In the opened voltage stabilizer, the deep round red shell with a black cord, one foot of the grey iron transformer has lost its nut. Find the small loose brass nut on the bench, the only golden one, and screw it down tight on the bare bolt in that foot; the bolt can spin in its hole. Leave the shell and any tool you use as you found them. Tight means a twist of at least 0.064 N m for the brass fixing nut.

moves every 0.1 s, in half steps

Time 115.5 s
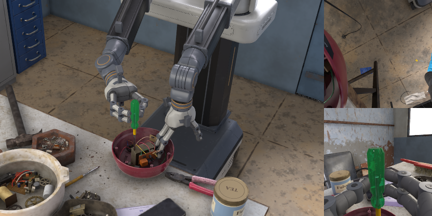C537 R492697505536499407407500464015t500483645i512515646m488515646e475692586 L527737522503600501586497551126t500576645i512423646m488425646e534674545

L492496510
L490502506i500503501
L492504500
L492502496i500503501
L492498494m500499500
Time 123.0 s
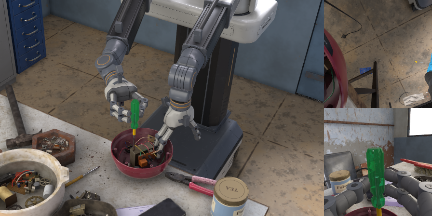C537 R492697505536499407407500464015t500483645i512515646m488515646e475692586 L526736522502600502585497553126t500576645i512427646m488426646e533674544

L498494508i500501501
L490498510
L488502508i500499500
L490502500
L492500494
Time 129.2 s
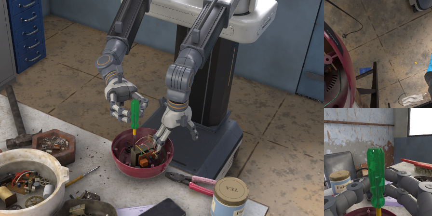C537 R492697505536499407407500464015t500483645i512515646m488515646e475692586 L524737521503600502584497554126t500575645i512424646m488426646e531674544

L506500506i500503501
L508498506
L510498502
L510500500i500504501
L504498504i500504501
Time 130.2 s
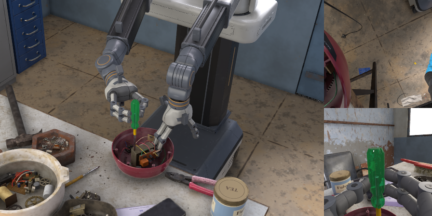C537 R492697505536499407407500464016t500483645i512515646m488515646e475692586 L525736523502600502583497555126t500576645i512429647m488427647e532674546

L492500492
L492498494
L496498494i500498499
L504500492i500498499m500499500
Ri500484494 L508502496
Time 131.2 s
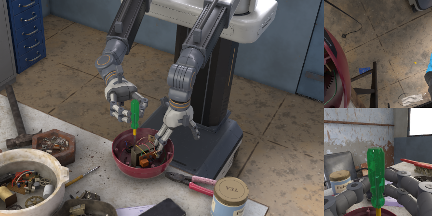C537 R492697505536499407407500464016t500483645i512515646m488515646e475692586 L526737522502600502584497554126t500576645i512424646m488425646e532674545

L506498504i500504502
L498494510
L490498512i500505502m500502501
L488502508i500504501
L490504500m500501500
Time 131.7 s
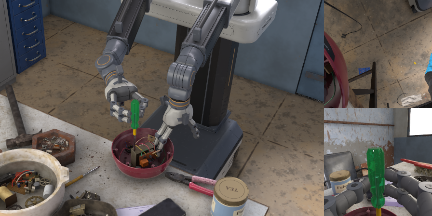C537 R492697505536499407407500464015t500483645i512515646m488515646e475692586 L525736523502600502583497555126t500576645i512427647m488427647e532674546

L492502494
L492500494m500499499
L492498496
L496500494i500498499m500497499
L502500492i500497499
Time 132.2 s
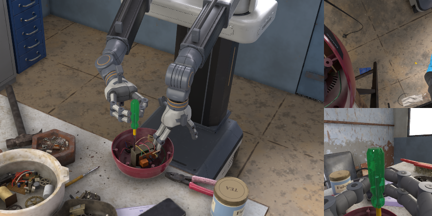C537 R492697505536499407407500464015t500483645i512515646m488515646e475692586 L524736522502600502584497555126t500575645i512429647m488426647e531674544

L506502496
L506502502i500497499
L506502506i500497499m500501500
L508500504
L510500502
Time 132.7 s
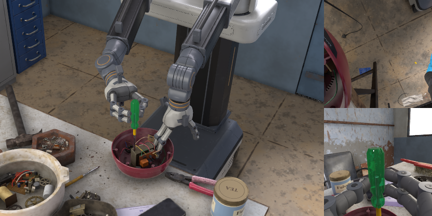C537 R492697505536499407407500464015t500483645i512515646m488515646e475692586 L525737522502600502584497554126t500575645i512424646m488425646e532674545

L510500500
L506498504i500501501m500501501
L498494510i500502501
L492498510i500502501
L488502508i500503501
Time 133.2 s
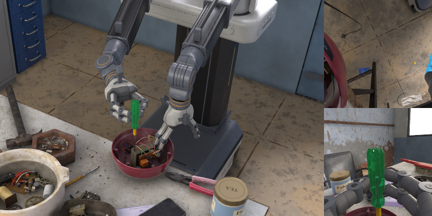C537 R492697505536499407407500464015t500483645i512515646m488515646e475692586 L525736523503600502584497555126t500576645i512425646m488426647e532674546

L490504500
L490502494m500501500
L490500494
L490498496
L496500496m500498499
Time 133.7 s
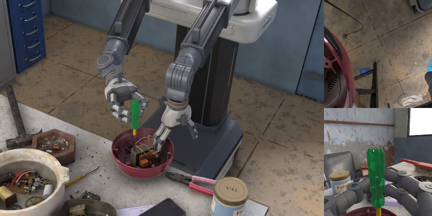C537 R492697505536499407407500464015t500483645i512515646m488515646e475692586 L524736522502600502583497555126t500576645i512427647m488429647e531674545

L504500492m500497499
L508502496i500499499m500497499
L508502502
L506500506
L506498506
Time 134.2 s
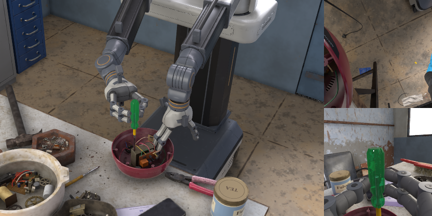C537 R492697505536499407407500464015t500483645i512515646m488515646e475692586 L525737522502600502584497554126t500575645i512424645m488424646e532674544

L510500502i500502501
L510500500
L504498504i500503502
L498494510m500502501
L490496512
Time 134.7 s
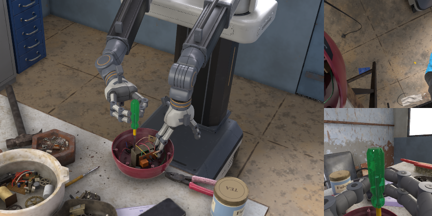C537 R492697505536499407407500464015t500483645i512515646m488515646e475692586 L526736523503600502584497555126t500576645i512425647m488425646e533674545

L488502508m500502501
L490504500i500502501
L492502494
L494498494
L496492496
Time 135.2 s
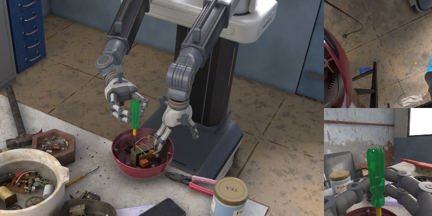C537 R492697505536499407407500464015t500483645i512515646m488515646e475692586 L524736522502600502584497555126t500576645i512429648m488427647e532674545

L500480496m500499499
L506468496500500500500i500498499
L510462496498500502500i500498499
L510464498m500499500
L508476498
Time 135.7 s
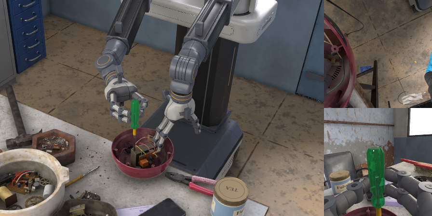C537 R492697505536499407407500464015t500483645i512515646m488515646e475692586 L526729521502600501584498555126t500575645i512427647m488426646e533668544

L504488500
hold
hold
hold
L496512502
L492528504500498498500
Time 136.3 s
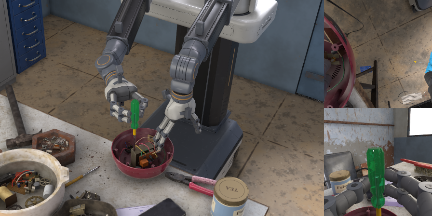C537 R492697505536499407407500464015t500483645i512515646m488515646e475692586 L526730521502600501584498555126t500575645i512426647m488426647e533668544

L490536506502498498500
L490532504
L496522500
L500512498
L504504500
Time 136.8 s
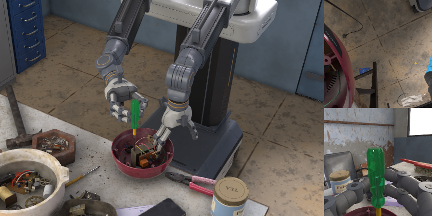C537 R492697505536499407407500464015t500483645i512515646m488515646e475692586 L524737521502600502583497555126t500575645i512426647m488426647e531674544

L504504504
Ri500484493m500484494 L506502506500498498500
L508500506m500501500
L510500502
L512500500i500504501m500502501
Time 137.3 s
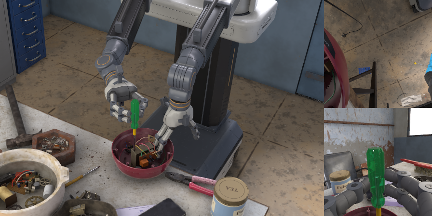C537 R492697505536499407407500464015t500483645i512515646m488515646e475692586 L526737522502600502583497556126t500576645i512424646m488425646e532674545

L506498504m500502501
L498494510
L490498512i500503501
L488502508
L490504500i500502501
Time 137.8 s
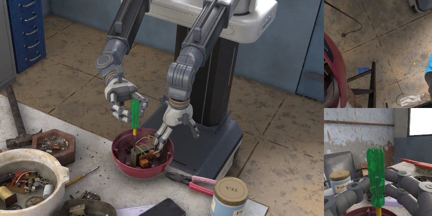C537 R492697505536499407407500464015t500483645i512515646m488515646e475692586 L525737523503600502582497556126t500576645i512427646m488427647e532674546

L492502494m500501500
L492500494
L492500496i500499500
L496500494i500498500m500499500
L502500492i500497499m500498499
